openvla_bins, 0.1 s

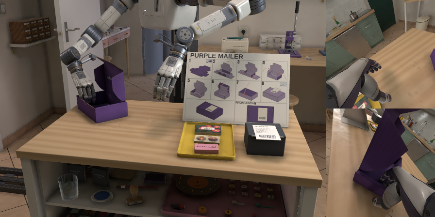R -341 -42 1588, 10 91 40, 57 28 -78, 34, tips 15 12 124, 21 68 126, 4 53 126, -12 61 122, -27 64 109. L -6 -65 1302, -17 87 46, 37 -38 85, 82, tips 15 2 125, 21 -96 125, 4 -95 125, -12 -96 122, -28 -97 106. Base. Camera 541, -1 -94 -34

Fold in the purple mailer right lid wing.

128 128 128 128 128 128 83 128 128 128 128 127 128 128 129 128 128 126 128 128 127 128 135 130 124 123 117 119 217 128 128 128 128 128 128 128 128 128 128 128 128 128 128 128 128 128 128
